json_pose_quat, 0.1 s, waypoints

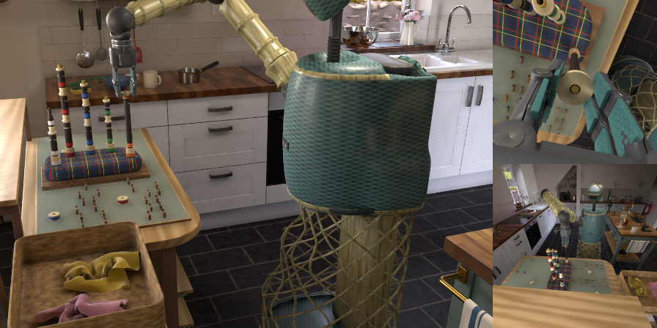R 707 -210 314, -1 -1 -100, -99 -11 1, 37. Base. Camera 724 1599 741, -22 -91 -36, -97 23 1
{"arm": {"position": [0.707, -0.210, 0.314], "rotation": [0.005, 0.746, -0.666, 0.001], "gripper": 0.037}, "base": [0.000, 0.000, 0.000]}

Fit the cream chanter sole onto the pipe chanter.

{"arm": {"position": [0.706, -0.210, 0.315], "rotation": [0.006, 0.744, -0.668, 0.001], "gripper": 0.054}}
